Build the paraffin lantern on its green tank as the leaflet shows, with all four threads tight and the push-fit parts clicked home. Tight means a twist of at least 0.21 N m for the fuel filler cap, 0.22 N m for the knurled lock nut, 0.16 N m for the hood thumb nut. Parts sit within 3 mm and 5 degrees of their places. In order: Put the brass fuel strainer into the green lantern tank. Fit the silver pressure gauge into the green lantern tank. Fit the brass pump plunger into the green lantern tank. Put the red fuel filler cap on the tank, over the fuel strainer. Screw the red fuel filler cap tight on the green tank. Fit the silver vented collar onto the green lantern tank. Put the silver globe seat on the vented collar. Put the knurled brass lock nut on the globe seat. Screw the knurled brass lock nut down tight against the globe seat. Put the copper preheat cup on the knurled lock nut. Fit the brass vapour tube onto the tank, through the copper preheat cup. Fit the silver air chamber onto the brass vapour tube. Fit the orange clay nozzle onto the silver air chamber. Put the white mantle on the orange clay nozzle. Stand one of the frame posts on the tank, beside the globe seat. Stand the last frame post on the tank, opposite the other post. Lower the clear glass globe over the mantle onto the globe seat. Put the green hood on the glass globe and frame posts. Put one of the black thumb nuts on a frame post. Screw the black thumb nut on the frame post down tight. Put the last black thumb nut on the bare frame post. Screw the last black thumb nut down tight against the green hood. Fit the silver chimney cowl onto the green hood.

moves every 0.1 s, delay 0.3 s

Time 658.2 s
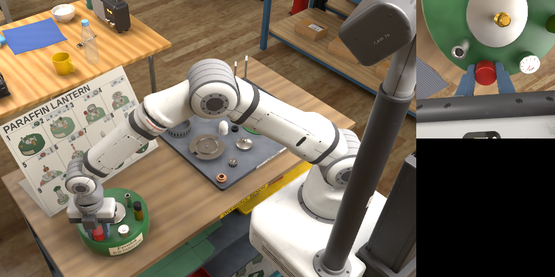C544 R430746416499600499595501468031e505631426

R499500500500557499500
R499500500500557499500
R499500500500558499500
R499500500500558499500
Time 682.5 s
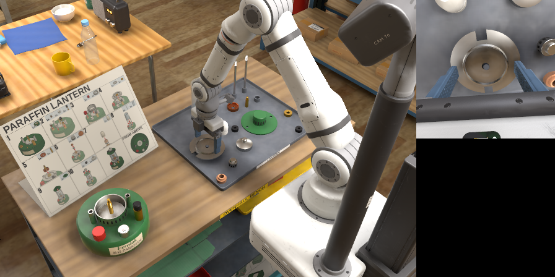C544 R502757514500600500562500422091e536618482

hold
R500500500500499500495
hold
R500500499500500500495
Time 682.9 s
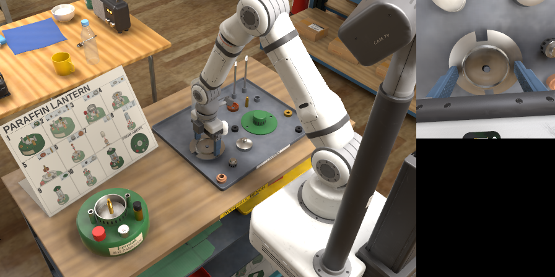C544 R502759513500600500562500422091e535618482

R501500499500500500495
R501500500500500500495
R500500500500500500495
R500500500500500500495
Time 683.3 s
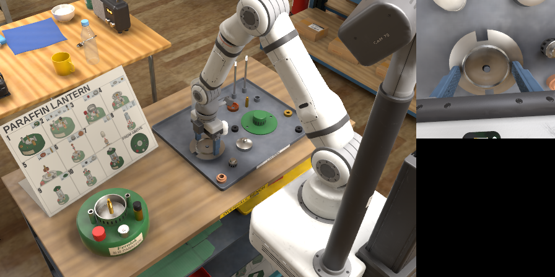C544 R502759513500600500563500422081e535618482

hold
R500500500500500500495
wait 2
R500490500
R499478499
R497466496
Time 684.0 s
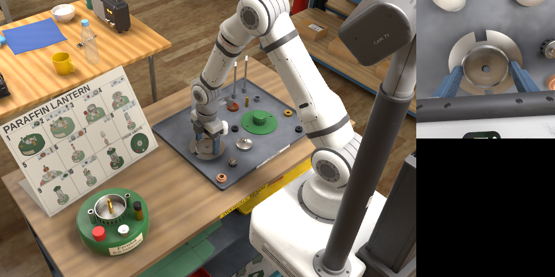C544 R502759513500600500563500422078e535618482

R493459491
R484459482500501499500
R476465471500502499500
R469476463500503500500
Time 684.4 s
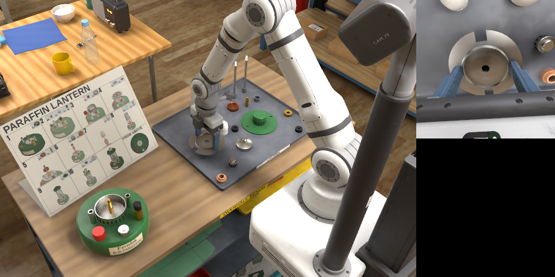C544 R501746512500600500563500422078e540611475

R466485459500503500500
R464491457499503500500
R463492456499503500500
R463492457500503501500
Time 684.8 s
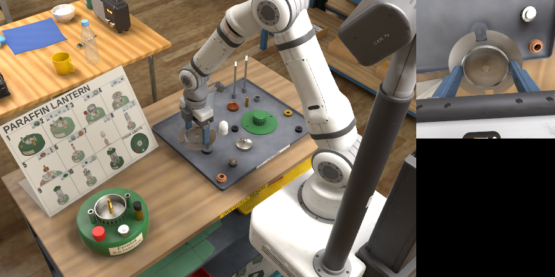C544 R489735498501600501560500420078e540606464

R464492457500503501500
R464492457
R464492457499502500500
R463492457499503500500
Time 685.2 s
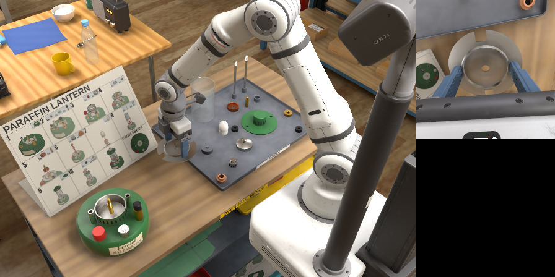C544 R473732479500600501556500417078e534607455

R464492457500503500500
R464492457500503500500
R464492457500503501500
R463492457499503501500
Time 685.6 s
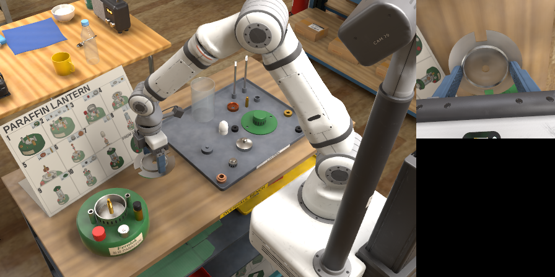C544 R458728461501600500553500415078e528610447

R464492458499503500500
R469494463500502500500
R475497470500502501500
R485504482
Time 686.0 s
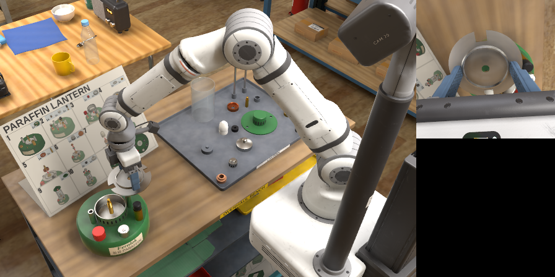C544 R443725443501600500549500413078e520615439

R494509492
R499508498
R500503500
hold
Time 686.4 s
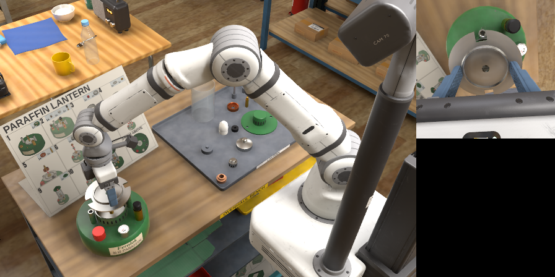C544 R435726435500600500547500412078e515619435

hold
R500502500
R501505500
R501509500
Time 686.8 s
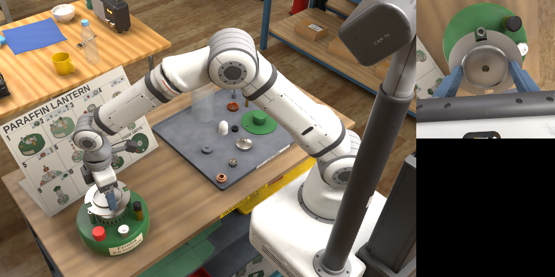C544 R435727435500600500547500412078e515620435

R501510501
R501507501
R500502500
hold
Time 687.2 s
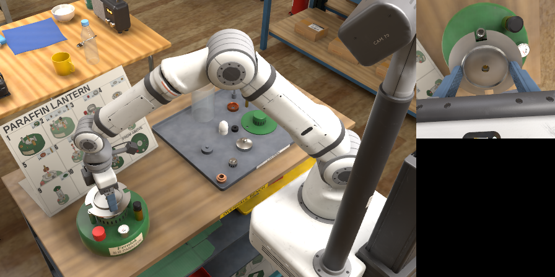C544 R436730435500600500547500412078e514621435

hold
hold
R500502500
R500504500
R500505500
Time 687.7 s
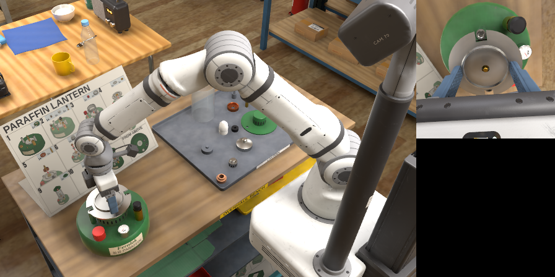C544 R436731435500600500547500412078e513621435

R500504500
R501504500
R501505500
R500505500
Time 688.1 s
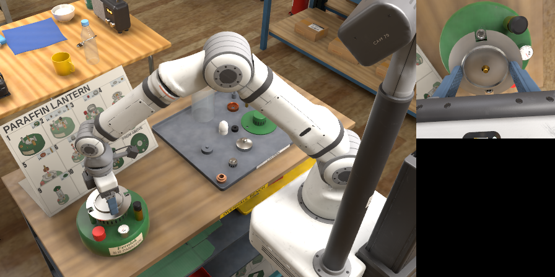C544 R435733435500600500547500412078e512622435

R500504500
R500504500
R500504500
R500504500
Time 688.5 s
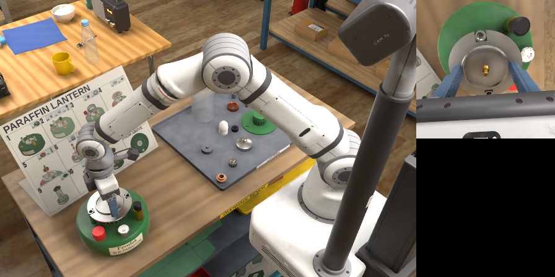C544 R435735435500600500547500412078e512623435

R500504500
hold
hold
R500500500
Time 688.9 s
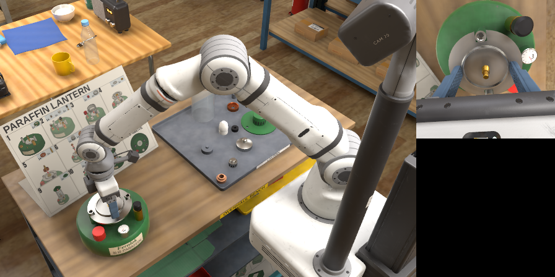C544 R435737435500600500547500412078e511624435

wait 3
R500500500500500500510
R500500500500500500508
hold
hold
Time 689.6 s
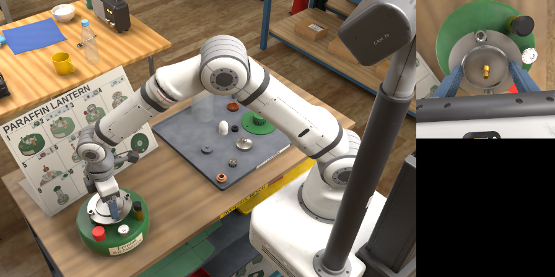C544 R435737435500600500547500412078e511624435

hold
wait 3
R501491500
R503482502500500499500
R511473508
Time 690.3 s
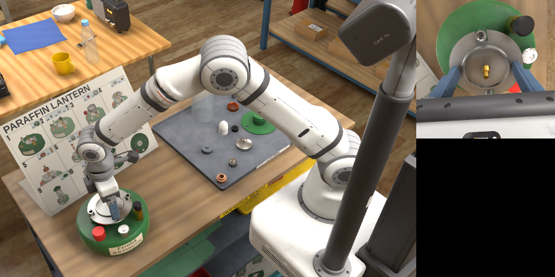C544 R435737435500600500547500412086e511624435

R520473517500500500495
R530483527500499500500
R538497534500498500500
R541505537500497500500
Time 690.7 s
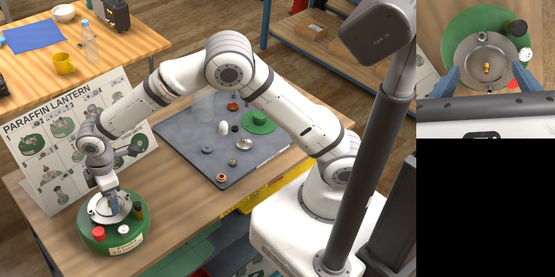C544 R440728438500600500548500412086e517617436

R542506537500498500495
R542506536500498499500
R542507536500498499495
R542507537
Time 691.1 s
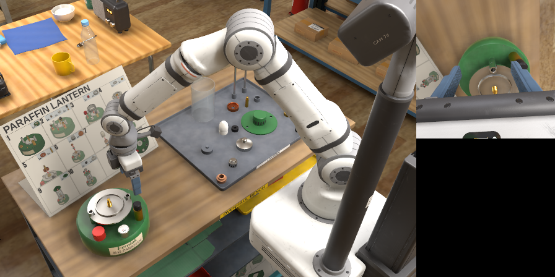C544 R456728453500600500550500414076e527610443

R542507537500498500495
R542507537
R541507537501498500495
R542507537501498499500
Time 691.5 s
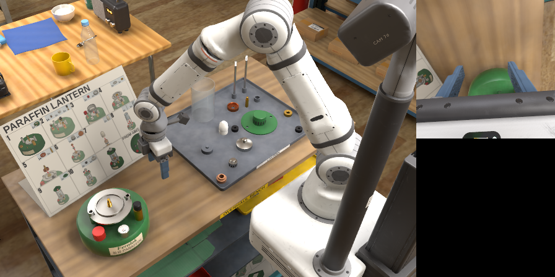C544 R474731468500600499553499415066e536605450

R542507537501498499495
R542507537500498500500
R541507537500498500495
R541507537
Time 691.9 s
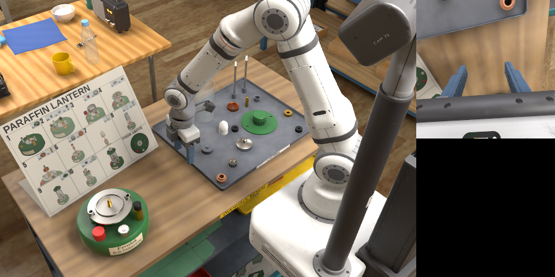C544 R491734484500600500555500417056e543603457

R541507537501498499495
R542507537
R542506537500498500500
R541507537500498500500
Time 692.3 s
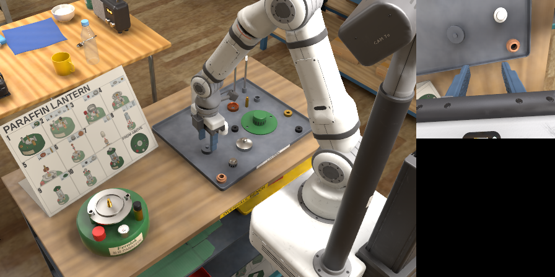C544 R507737497500600499557500418046e550602465

R541507537
R541507538501498499500
R542507538
R542507538501498500500
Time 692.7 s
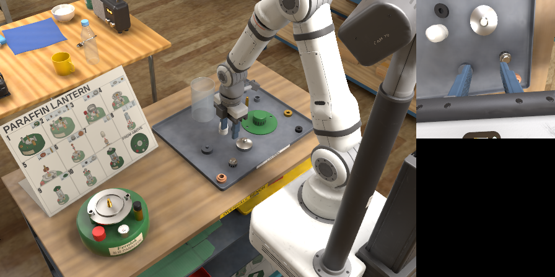C544 R527740514500600499559500419046e557604474

R541507538501498500500
R541507538500498499500
R541507538500498499500
R541508538
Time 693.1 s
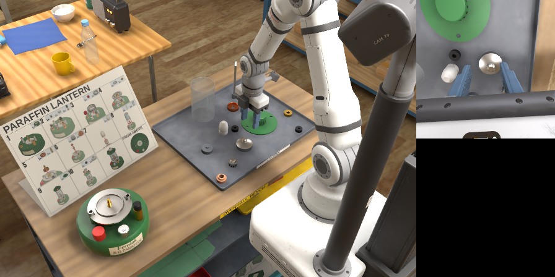C544 R542743528500600500561500421046e564606483

R541508538501498500500
R541507538
R540508537500498500500
R533514530
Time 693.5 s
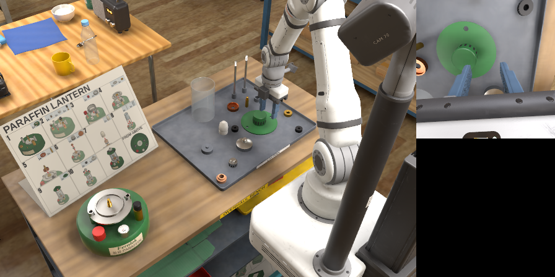C544 R562746545500600500564500423046e573611493

R523519521501499499500
R512519511
R504516505
R500509501500500500500
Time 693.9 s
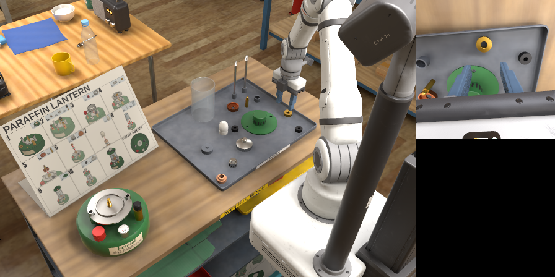C544 R575751557500600499565500424046e580618503

hold
R500500500
hold
R500501500
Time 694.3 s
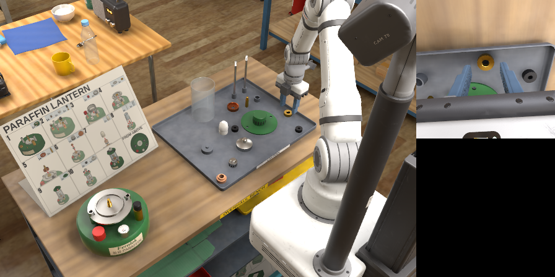C544 R577756559500600500565500424046e580621506

R501507500
R502514500
R502515500
R501511500
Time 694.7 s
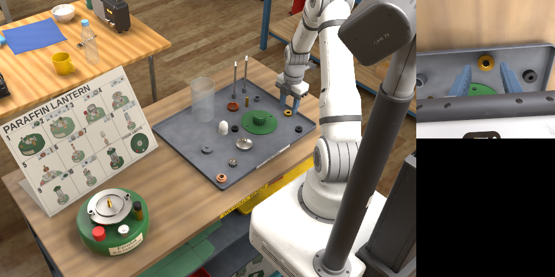C544 R577757559500600500565500424046e580622507

R501505500
hold
R500500500
R500500500500500500460
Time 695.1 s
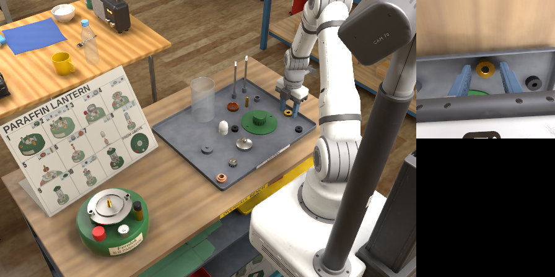C544 R578762559500600500565500424046e580625509

R500500500500500500460
R500500500500500500460
R500500500500500500461
hold
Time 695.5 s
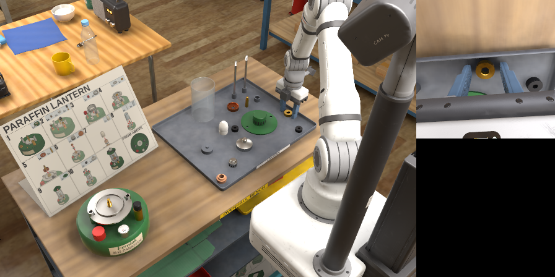C544 R578762559500600500565500424039e580625510

hold
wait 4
R499489499
R497478497
R490469491
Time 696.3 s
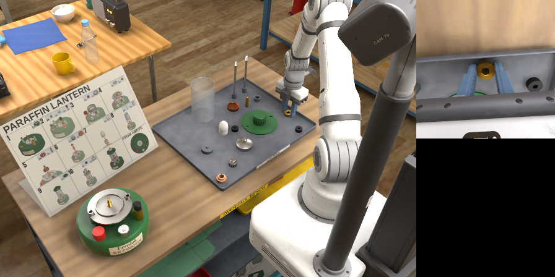C544 R578762559500600500565500424028e580625510

R483468485500499500500
R479476482500492500500
R478487480500485500500
R471492473499482500500
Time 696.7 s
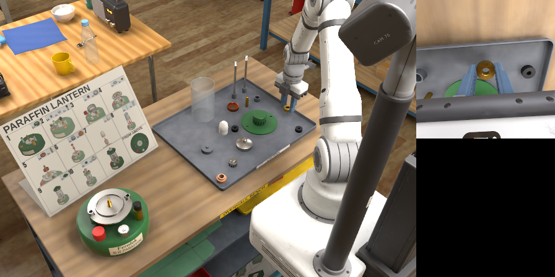C544 R573750555500600500567500425028e579617501

R462492466499482500500
R457492462500481500500
R457492462500481501500
R457492462499481501500
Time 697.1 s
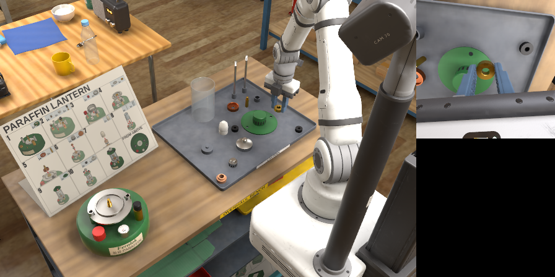C544 R562747545501600500582499442028e572611493

R457492461499482500500
R457492461500482500500
R457492462500482501500
R457492462499481501500
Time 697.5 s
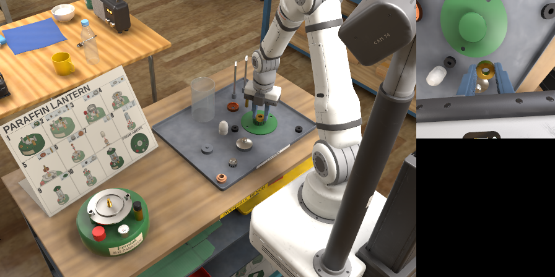C544 R543744529501600500594499466028e563606483

R457492462499481501500
R457492462499482500500
R457492462499482500500
R456492462499481501500
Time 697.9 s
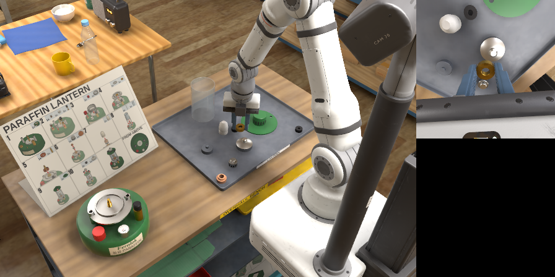C544 R525740513501600501600499493028e556603472

R456492462499481501500
R456492462500482501500
R456492462500482501500
R456492462499481500500
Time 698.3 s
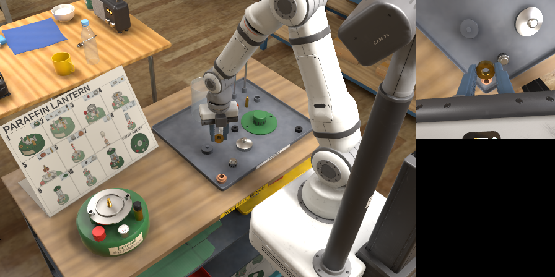C544 R507737497501600500598499520028e549602463

R456492463499481500500
R456492463499482500500
R456492462499482501500
R456492462499481501500
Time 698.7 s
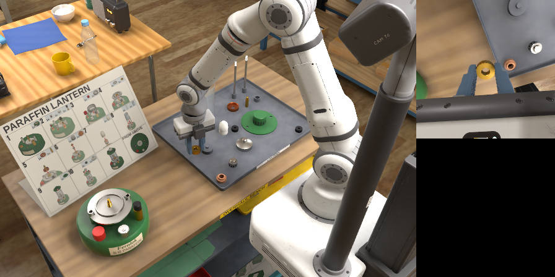C544 R489734481501600501589499546028e542603455

R456492462499481500500
R456492462499481500500
R455492462499482501500
R456492462500482501500
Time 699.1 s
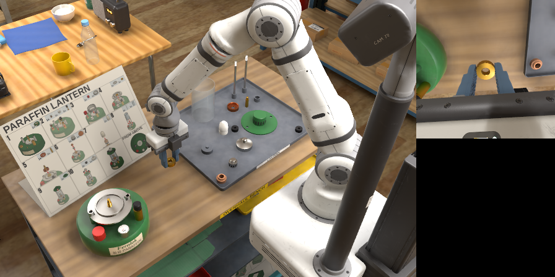C544 R468730463501600500571499570028e534606448

R457492462500482500500
R456492462499481500500
R458493463499482500500
R465495469499485501500
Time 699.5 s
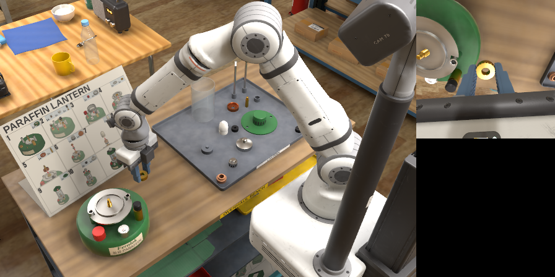C544 R452727449501600501553499585028e525611441

R475498477500488501500
R486504487
R493510495500498500500
R497508499
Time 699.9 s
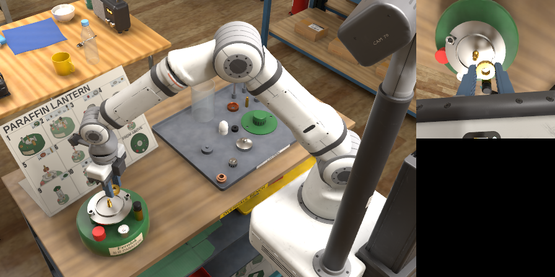C544 R436725435501600501531499595028e517618435

hold
R501500500
hold
hold
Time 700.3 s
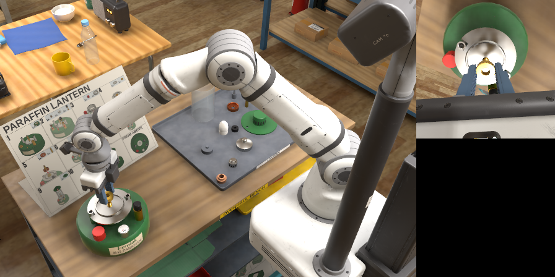C544 R435728435501600500531499595028e514620435

R500502500499500501500
R501504500
R501505500
R501505500
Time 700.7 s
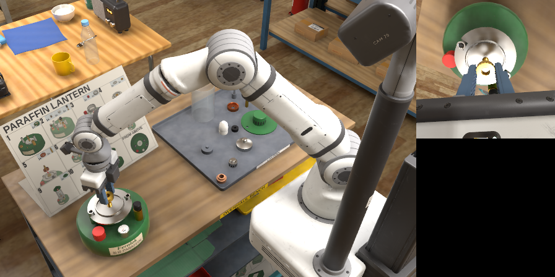C544 R435728435500600500531500595028e514620435

R500506500
R500506500
R500505500
R500505500
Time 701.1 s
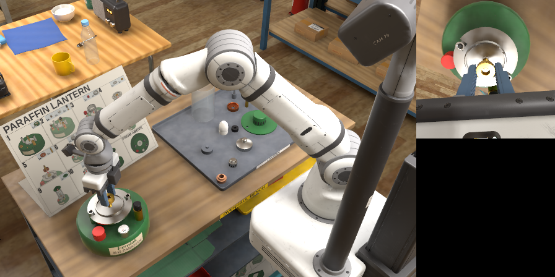C544 R436731435500600499531501595028e514621435

R500505500
R500505500
R501506500
R501506500
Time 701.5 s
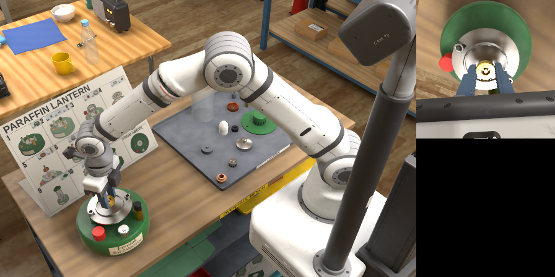C544 R435733435500600500531501595028e513622435

R501506500
R501505500
hold
hold
